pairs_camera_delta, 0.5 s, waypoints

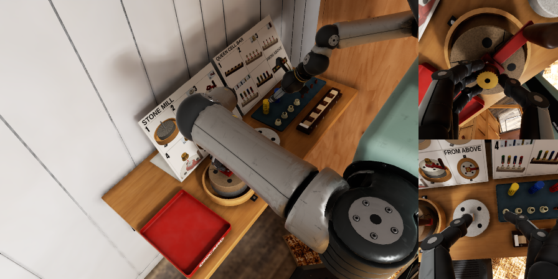R 255 -170 1180, -32 29 90, 66 -62 43, 49, tips 0 -34 145, 23 103 129, 0 32 147, -23 103 129. L 66 83 1134, 13 66 74, 99 -7 -12, 32, tips 0 24 145, 23 -15 146, 0 -26 147, -23 -15 146. Base. Camera 1038, -13 -66 -74

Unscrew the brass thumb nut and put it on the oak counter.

R: position x=+0 y=+0 z=+0 grip=+1 thumb thumb_x=+0 thumb_y=+0 thumb_z=+0 index index_x=+0 index_y=+0 index_z=+0 middle middle_x=+0 middle_y=+0 middle_z=+0 ring ring_x=+0 ring_y=+0 ring_z=+0 | L: position x=+0 y=+0 z=+0 rotation rx=-0.6 ry=-4.6 rz=-4.9 grip=-1 thumb thumb_x=+0 thumb_y=+0 thumb_z=+0 index index_x=+0 index_y=+7 index_z=+0 middle middle_x=+0 middle_y=+0 middle_z=+0 ring ring_x=+0 ring_y=+1 ring_z=+0 | base forward=+0 left=+0 turn_left=+0.0
